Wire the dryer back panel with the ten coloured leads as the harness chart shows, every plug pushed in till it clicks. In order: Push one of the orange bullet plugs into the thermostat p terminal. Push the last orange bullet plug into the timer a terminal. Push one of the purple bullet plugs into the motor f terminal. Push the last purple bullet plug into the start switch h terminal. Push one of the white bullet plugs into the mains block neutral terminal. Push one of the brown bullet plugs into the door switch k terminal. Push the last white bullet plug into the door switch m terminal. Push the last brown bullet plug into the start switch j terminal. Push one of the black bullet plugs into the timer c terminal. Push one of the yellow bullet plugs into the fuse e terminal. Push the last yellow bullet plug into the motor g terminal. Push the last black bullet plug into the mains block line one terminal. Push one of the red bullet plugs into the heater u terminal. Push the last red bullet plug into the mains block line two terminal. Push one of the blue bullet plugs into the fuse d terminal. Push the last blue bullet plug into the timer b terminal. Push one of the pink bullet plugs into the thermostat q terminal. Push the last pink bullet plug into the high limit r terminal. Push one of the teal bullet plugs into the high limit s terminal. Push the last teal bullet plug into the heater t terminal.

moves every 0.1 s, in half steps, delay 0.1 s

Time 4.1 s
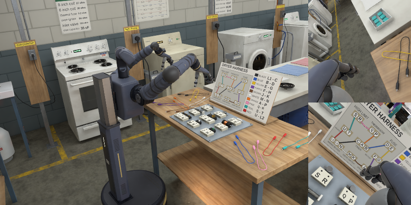C522 R570652682500600500582500557096t515488623i521606624m504606625r487607622l472604602e516605595 L517651806500600500418500442096t515512623i521394624m504394625r487393622l472396602e430641818

hold
Rm500498500
Ri498500500m500481499r500489501l500498501
Ri496500500m500456485r500458494l502476507
Ri495500500m502445462r502437467l506446496
Rm502459456r503450448l507439468
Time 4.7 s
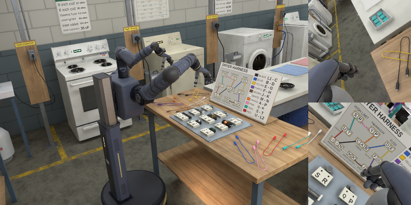C522 R570652682500600500582500557080t515488623i517606624m504561609r488562613l474577609e516605595 L517651806500600500418500442096t515512623i521394624m504394625r487393622l472396602e430641818

Ri498500500m502483469r502477457l505462455
Rl501489465
Rm500499494l500500486
Rm500500496r500500498l500501494
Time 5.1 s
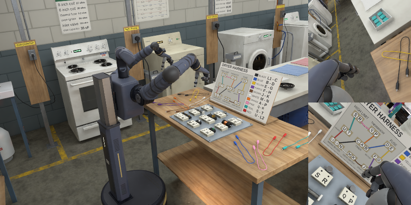C522 R570651682500600500582500557072t515488623i515605624m506544578r490539571l478538563e516605595 L517651806500600500418500442096t515512623i521394624m504394625r487393622l472396602e430641818

Rm500500497r500500498 Lm500502500
Rr500500498 Li498500500m500519499r500511501l500502501
Rr500500498 Li496500500m500544485r500542494l502524507
Li495500500m501555462r502563467l506554496
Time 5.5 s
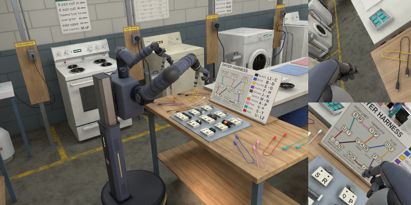C522 R570651682500600500582500557072t515488623i515605624m506544575r490539568l478539560e516605595 L517651806500600500418500442092t515512623i519394624m504416623r487410622l472402605e430641818

Rr500500498 Lm502541456r503551448l507561468
Rr500501499 Li498500500m502517469r502523457l505538455
Rr500501499 Ll501510466
Lm500501494l500499484
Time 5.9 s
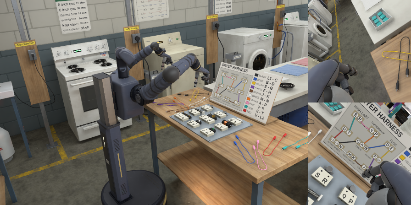C522 R570651682500600500582500557072t515488623i515605624m506544575r490540567l478539560e516605595 L516651806500600500418500442072t515512623i516395624m506456579r490460571l479462566e430641818

Lm500500496r500500498
R500496500 L500496500m500500497r500499496l501500496
R500488500e500488500 L500488500r500500498e500488500
R500478500e500476500 L500478500r500500498e500478500
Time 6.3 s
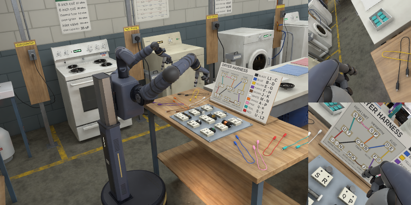C522 R570650683500600500582500557072t515488623i515605624m506544575r490540566l478539560e516604595 L517649806500600500418500442072t515512623i515394624m506456575r490460568l479461560e430640818

R499468498e500466500 L499468498r500500499e498468501
R499458498e500460500 L499460498e500460500
R500450500e500456500 L500450500e502454499
R500448500e498456501 L500448500e502452499
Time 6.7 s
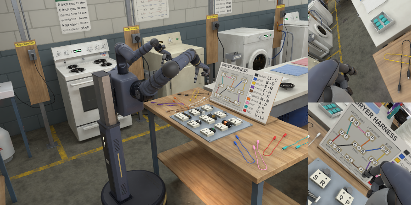C522 R570641682500600500582500557072t515488623i515605624m506544575r490540566l478539560e516596595 L517640806500600500418500442072t515512623i515394624m506456575r490460567l479461559e431632817

R500456500e498458501 L500454500e502456499
R498460501e500460500 L500460500e500460500
R498460501e500460500 L500458500e500460500
R500462500e500460500 L498460501e500462500
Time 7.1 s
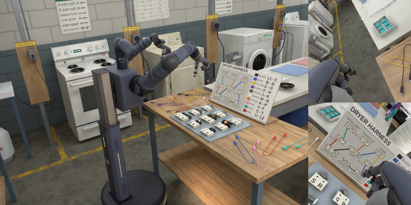C522 R570632683500600500582500557072t515488623i515605624m506544575r490540566l478539560e515587596 L517631806500600500418500442072t515512623i515394624m506456575r490460567l479461559e431622817

R500460500e500460500 L500460500e500462500
R500460500e500460500 L500462500e498460501
R500460500e500460500 L500460500e500460500
R500460500e500460500 L499460498e500460500
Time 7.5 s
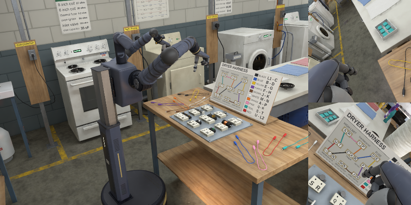C522 R570623683500600500582500557072t515488623i515605624m506544575r490540566l478539560e515578596 L517622806500600500418500442072t515512623i515394624m506456575r490460567l479461559e431613817

R500458500e500460500 L499460498e500460500
R499460498e500460500 L500460500e500460500
R499462498e500460500 L498460501e500460500
R500460500e500460500 L500460500e500460500
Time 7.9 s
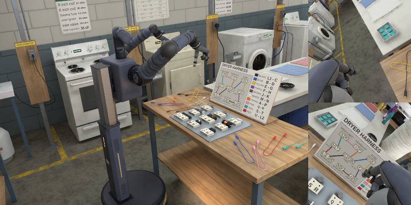C522 R570614682500600500582500557072t515488623i515605624m506544575r490540566l478539560e515569595 L516613806500600500418500442072t515512623i515394624m506456575r490460567l479461559e431605817

R500460500e500462500 L500462500e500460500
R500462500e500462500 L500462500e500462500
R500464500e502462499 L500462500e500462500
R500466500e502462499 L500466500e498464501
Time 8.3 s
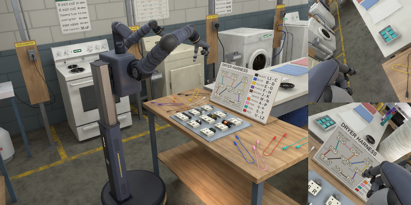C522 R570605682500600500582500557072t515488623i515605624m506544575r490540566l478539560e515560595 L517605806500600500418500442072t515512623i515394624m506456575r490460567l479461559e431596817

R500474500e502466499 L500474500e497468502
R500486500e502478499 L498486501e497480502
hold
hold
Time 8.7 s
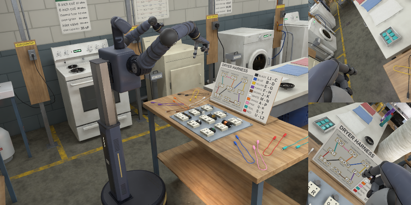C522 R570602682500600500582500557072t515488623i515605624m506544575r490540566l478539560e516555595 L516601806500600500418500442072t515512623i515394624m506456575r490460567l479461559e430591818

hold
hold
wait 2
R502502499
R505510496501498502500
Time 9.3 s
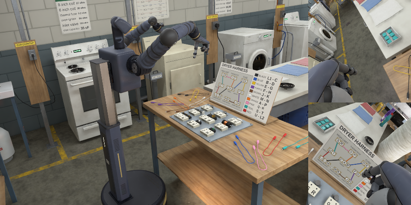C522 R570602682500600500582500557072t515488623i515605624m506544575r490540566l478539560e516556595 L516601806500600500418500442072t515512623i515394624m506456575r490460567l479461559e430592818

R509522491502496503500e517534486
R513532488505496504500e524552478
R517542486505496504500e527562476
R519550482506496505500e527572473
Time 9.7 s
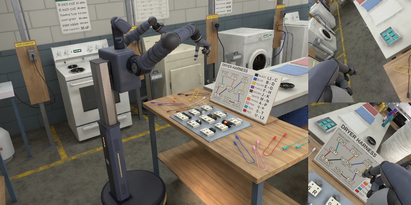C522 R572607681498600503580500559072t515488623i515605624m506544575r490540566l478539560e520566591 L516601806500600500418500442072t515512623i515394624m506456575r490460567l479461559e430592818

R519558482508494504500e526586471
R518566480508496504500e522596472 L500500500
R516574478509498506500e515606472
R514580475509498506500e507612475
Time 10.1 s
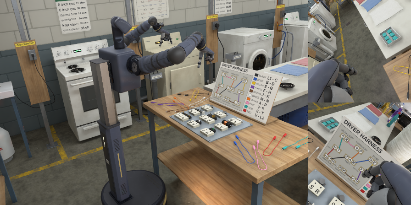C522 R576621677494599508578500562072t515488623i515605624m506544575r490540566l478539560e525586585 L517601806500600500418500442072t515512623i515394624m506456575r490460567l479461559e430591818

R511582475509500506500e498610480
R507584475508502504500e490608483
R502582476508502504500e483606490
R498580477506504505500e473602490
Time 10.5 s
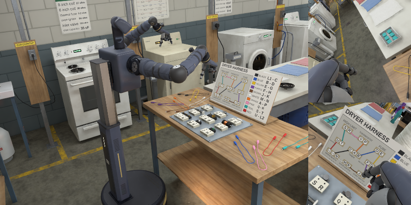C522 R579639671490598515579499562072t515488623i515605624m506544575r490540566l478539560e523611581 L517601806500600500418500442072t515512623i515394624m506456575r490460567l479461559e430592818

R495574479506506505500e470592497
R493566480504504505500e469578498
R493556483502504503500e474560502
R492544489502504503500e477548502
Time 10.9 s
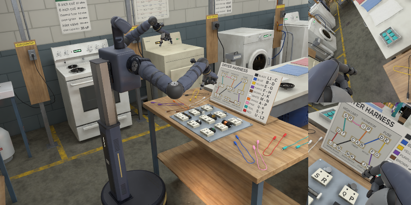C522 R577655667486597520581499559072t515488623i515605624m506544575r490540566l478539560e516628581 L517601806500600500418500442072t515512623i515394624m506456575r490460567l479461559e430592818

R491532491e481534501
R496518495501502502500e488520501
R499506498
hold
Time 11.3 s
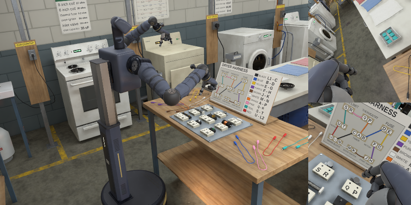C522 R576661666485596522582500558072t515488623i515605624m506544575r490540566l478539560e514634581 L517601806500600500418500442072t515512623i515394624m506456575r490460567l479461559e430591818

hold
R491506521t500507502i500493502 L484508502499500498500t500493502i500507502
R482512547501502502500t500512501i500489501 L465518506496502498500t500488501i500511501
R472516574504504502500t500511501i500489501 L445528510495504496500t500489501i500511501
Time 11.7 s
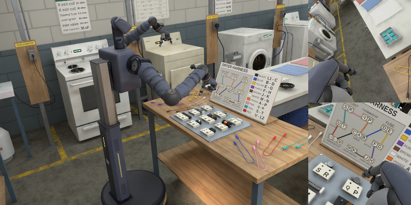C522 R575662669485596522582500557066t515491624i515601625m506544575r490540566l478539560e516632582 L514602806501600499418500443066t515509624i515399625m506456575r490460567l479461559e426593819

R465522595507504503500t500510499i500488495e541500530 L431536513494504495500t500490499i500512495
R460526602507504503500t500509494i500488488e537548552 L425540512492504496500t500491494i500512488
R460526605508504504500t500511488i501487483 L427540511492504496500t500489488i501513483
R462526604508504504500t501511483i501490487 L427538508492504496500t501489483i501510487
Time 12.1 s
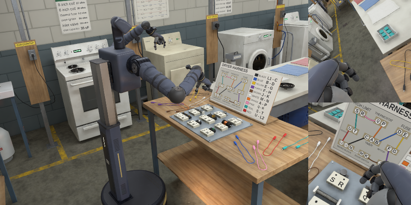C522 R567667689483595526584500555042t515506622i516583617m506544575r490540566l478539560e524640592 L500610808504600495416500445042t515494622i516417617m506456575r490460567l479461559e407600821

R460526602507502503500t501510487i501490494 L427540508492504496500t501490487i501510494
R460526602505502504500t501512493i501490499 L427540511492504496500t501488493i501510499
R460526602505504504500t500510498i500495500 L425540512492504496500t500490498i500505500
R460526602507504503500t500504500i500496500 L425540512492506496500t500496500i500504500
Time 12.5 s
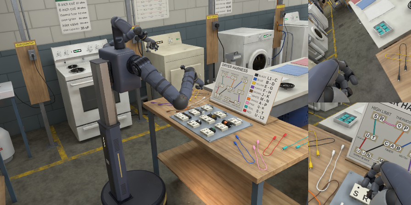C522 R559673712480593530585501553021t517521607i517570608m506544575r490540566l478539560e527656612 L484619810508599489415501448021t517479607i517430608m506456575r490460567l479461559e384604818

R460528602507504503500 L427540511493506497500
R462528601507504503500t500499500 L427538511493504497500t500501500
R464528600508504504500t500502500 L427538508490504497500t500498500i500501500
R463532599508504504500t500503500 L425540509490504497500t500497500
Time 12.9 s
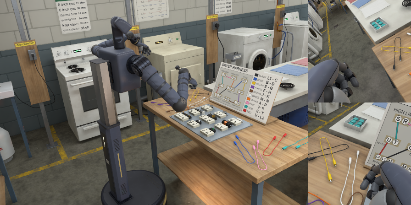C522 R550679735479591536586500551018t517523607i517568608m506544575r490540566l478539560e525667633 L468628812510598483413500451018t517477607i517432608m506456575r490460567l479461559e361602807

R463538599507504503500t500501499i500497499l501500499 L427540511492504496500t500499499i500503499r500500499
R463542599507504503500t501505498i501493498m500500498r500500498l501500498 L427540511492504496500t501495498i501506498m500500497r500500497l500500499e430484434
R463544596507504503500t500501499i500498499m500500499r500500499l500500499 L427540511492504496500t500499499i500502499m500500499r500500499l500500501
R465550592507504503500t501501501i500502501m500500501 L427540511492504496500t501499501i500498501m500500501l500500501
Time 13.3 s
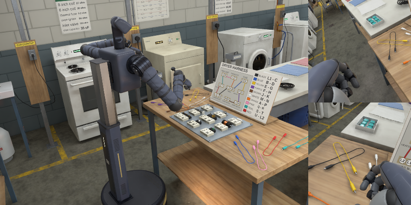C522 R542688757477589540588500548012t517527605i518564607m506544573r490540565l479539559e518673652 L452637814512597477411500454012t517473606i518436607m506456573r490460565l479461559e345597792

R467556588507504503500t500499501m500500501r500500501l500500501 L428540510492504496500t500501501m500500502l500500501
R471566570504504502500e467512551 L434536511493504497500
R481572548504504502500 L440534509493504497500
R490568527 L452528505494504499500
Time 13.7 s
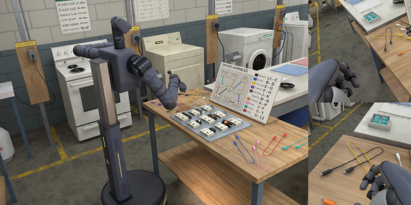C522 R534700774477587544589501546013t517527606i518567608m506544574r490540566l478539560e511676664 L436645816514595471410500456013t517473606i518433608m506456574r490460566l479461560e337597781

R492554513503502500500 L465518503497502500500
R498530504 L482508503
R502510499
L500500500
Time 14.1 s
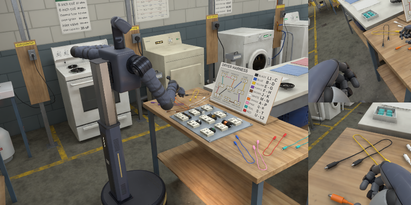C522 R533710778477586546589500545013t517527606i518567608m506544574r490540566l479539560e508677665 L430648817515594469410500457013t517473606i518433608m506456574r490460566l479461560e336597778

hold
hold
hold
R487510519
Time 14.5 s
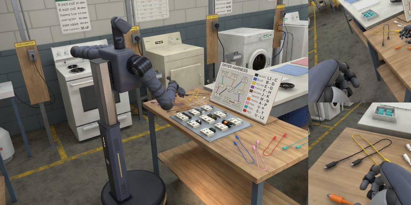C522 R533710777477586546589500545013t517527606i518567608m506544574r490540566l479539560e508677665 L430649817515594469410500457013t517473606i518433608m506456574r490460566l479461560e336597778

R475520540501500502500
R474532543
R482540530
R491528514
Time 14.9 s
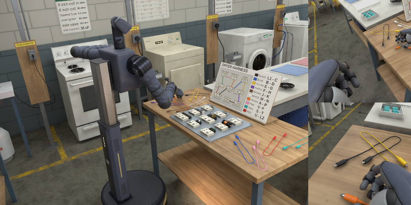C522 R528716785476586546589501545013t517527606i518567608m506544574r490540566l479539560e503677672 L430649817514594469410500457013t517473606i518433608m506456574r490460566l479461560e336597778

R497508502
hold
hold
hold
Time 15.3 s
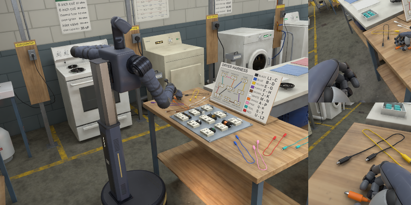C522 R528717786476585546589500545013t517527606i518567608m506544574r490540566l479539560e503677672 L430648817514594469410500457013t517473606i518433608m506456574r490460566l479461560e336597778

R500504500
R500506500
R500506500
R500506500
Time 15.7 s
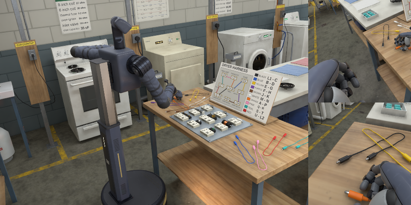C522 R528718786476585546589500545013t517527606i518567608m506544574r490540566l479539560e503677673 L430649817514594469410500457013t517473606i518433608m506456574r490460566l479461560e336597778

R500506500
R500508500
R500508500
R499510498
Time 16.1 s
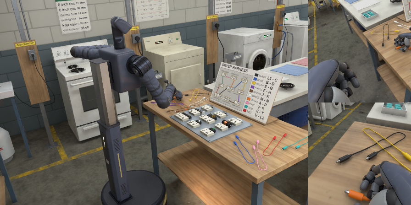C522 R528719786476585546589500545013t517527606i518567608m506544574r490540566l479539560e502677673 L430648817514594469410500457013t517473606i518433608m506456574r490460566l479461560e336597778

R500512500
R501500502500500500500i499500500
R500500500
hold
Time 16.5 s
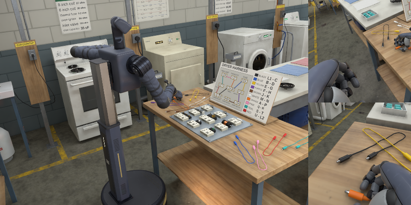C522 R528719786476585547589500545013t517527606i517567608m506544574r490540566l479539560e502677673 L430649817514594469410500457013t517473606i518433608m506456574r490460566l479461560e336597778

hold
hold
hold
R500502497497502500500t500502500i500498500
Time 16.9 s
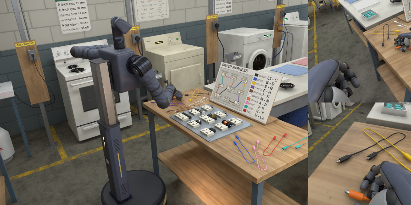C522 R528719786476585547589500545013t517527606i517567608m506544574r490540566l479539560e502677673 L430648817514594469410500457013t517473606i518433608m506456574r490460566l479461560e336597778

R500504497t500505500i500495500
hold
Ri501495500
Rt500502500i501495500
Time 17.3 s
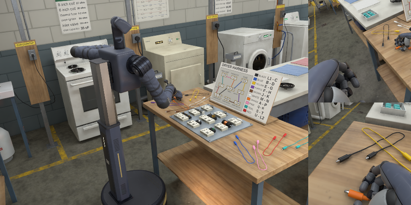C522 R528719786477586546590500544007t518531606i518562608m506543574r490540566l479539560e502677673 L430648817514594469410500457013t517473606i518433608m506456574r490460566l479461560e336597778

Ri501495500
Rt500502500i500495500
Rt499503500i500495500
Rt500501500i499500500
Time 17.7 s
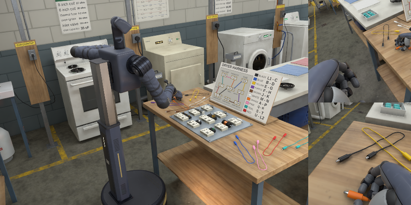C522 R528719786477586546590500544002t518533606i518557608m506543574r490540566l479539560e502677673 L430648817514594469410500457013t517473606i518433608m506456574r490460566l479461560e336597778

Rt500502499i500498499m500500499r500500499l500500499
Rt500505497i501495497m500500497r500500497l501500497
Rt501507496i502493496
Rm500500497r500500497l501501497
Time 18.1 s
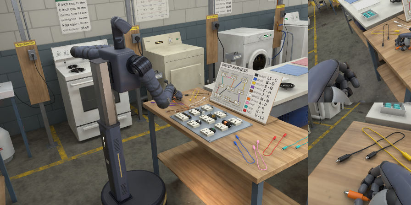C522 R528719786477586546590500544001t518534605i519557607m506544572r490540564l479539557e502677673 L430649817514594469410500457013t517473606i518433608m506456574r490460566l479461560e336597778

R502498499t501510496i502490495m500500497r500500497l501500498
R503478498496500498500t501516492i502484491m500500497l500500498
R507454493489500495500t501513494i501487493m500500497r500500497l500500498
R525444467480500490500t501510495i500490494m500500497l500500498
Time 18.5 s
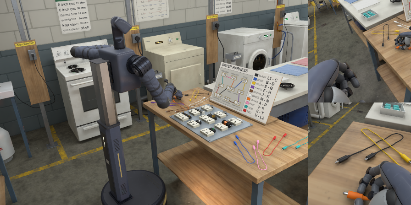C522 R529715785479588542590500544000t518535606i520556608m506544568r490540561l479540555e503677673 L430649817514594469410500457013t517473606i518433608m506456574r490460566l479461560e336597778

R548448436472498485500t501511494i501490494m500500497r500501497l500501498
R559456421469498485500t502513493i503488493m500500497l500501498
R562462416468498483500t502515491i503486491r500501498e553482467
R562466416468498483500t503517490i504484489m500501498r500501498l500501498e554478466
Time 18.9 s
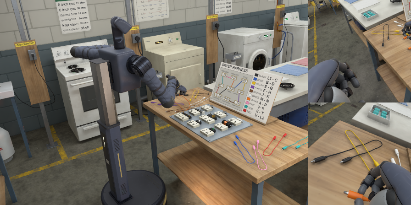C522 R541705768490597522589499545000t518535606i519556608m506544564r490541558l478541552e513674667 L430648817514594469410500457013t517473606i518433608m506456574r490460566l479461560e336597778

R561468417468498483500t503519488i504482487e549478469
R561468417467500485500t503521487i505481486m500501499r500501499l500501499e545476470
R562468416467500485500r499502499
R562472416468498483500t503522486i505479485
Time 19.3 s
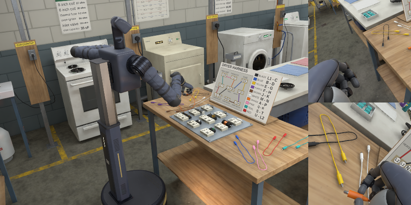C522 R555698749502600498589499546000t518535606i519556608m506545563r490542556l478542551e523669660 L430648817515594469410500457013t517473606i518433608m506456574r490460566l479461560e336597778

R562476416467498482500
R564482414467500482500t502520487i504480486
R564488414468500483500t502516491i504484489m500501499r500501499
R563496413468500483500t501512494i502488493m500501498l500501499e532474455
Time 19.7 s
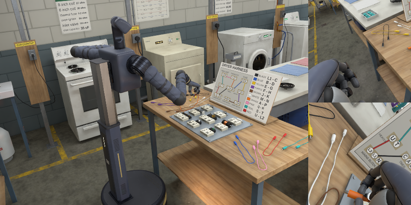C522 R569694729515596475588498547000t518535606i519556608m506545563r490543556l478542551e530664651 L430649817514594469410500457013t517473606i518433608m506456574r490460566l479461560e336597778

R563500413467500482500t501510495i502489494m500500499e529472455
R566500413467500482500
R563502413466500483500t501511494i499489493l501499501
R563504413467500482500
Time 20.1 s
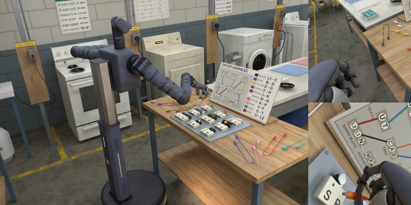C522 R584694709527583452588498547001t517534607i523555608m506545562r490544555l478543550e535659641 L430648817514594469410500457013t517473606i518433608m506456574r490460566l479461560e336597778

R564506412467500482500
R564508412468498483500
R563508413468498483500e510476459
R559508418470500482500e508480467
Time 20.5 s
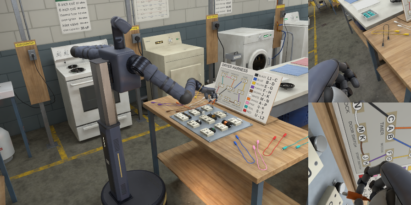C522 R597695692537568436588498548001t517534607i522555608m506545562r490544555l478542551e536656634 L430649817514594469410500457013t517473606i518433608m506456574r490460566l479461560e336597778

R552510428473500483500e504486475
R537518449478500486500
R522524469482500488500
R508518487488500494500
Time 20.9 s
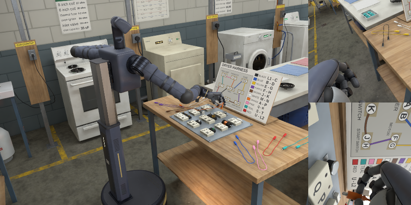C522 R608698677544548424588497548001t517534607i522555608m506545562r490544555l478542551e537653629 L430648817514594469410500457013t517473606i518433608m506456574r490460566l479461560e336597778

hold
hold
hold
R506508501502498496500
